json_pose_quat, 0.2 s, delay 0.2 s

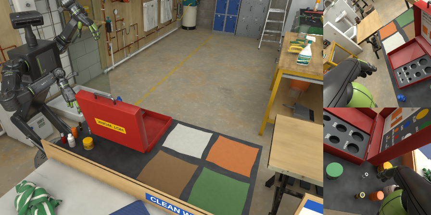R 427 -208 179, -13 7 -99, 90 -42 -14, 96, tips 15 -12 123, 24 105 124, 6 106 125, -10 40 66, -22 39 60. L 458 8 560, 0 0 -100, -100 0 0, 96, tips 15 12 123, 21 -106 124, 4 -106 125, -13 -107 122, -28 -104 102. Base. Camera 1307 -1210 996, -24 79 -56, 95 30 1
{"right": {"position": [0.427, -0.208, 0.179], "rotation": [0.063, -0.843, -0.534, 0.035], "gripper": 0.096, "thumb": [0.015, -0.012, 0.123], "index": [0.024, 0.105, 0.124], "middle": [0.006, 0.106, 0.125], "ring": [-0.010, 0.040, 0.066], "little": [-0.022, 0.039, 0.060]}, "left": {"position": [0.458, 0.008, 0.560], "rotation": [0.000, 0.708, -0.707, -0.001], "gripper": 0.096, "thumb": [0.015, 0.012, 0.123], "index": [0.021, -0.106, 0.124], "middle": [0.004, -0.106, 0.125], "ring": [-0.013, -0.107, 0.122], "little": [-0.028, -0.104, 0.102]}, "base": [0.000, 0.000, 0.000]}

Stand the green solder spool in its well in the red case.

{"right": {"position": [0.431, -0.184, 0.180], "rotation": [0.010, -0.846, -0.533, 0.002], "middle": [0.005, 0.106, 0.125], "little": [-0.021, 0.039, 0.060]}, "left": {"position": [0.458, 0.008, 0.561]}}
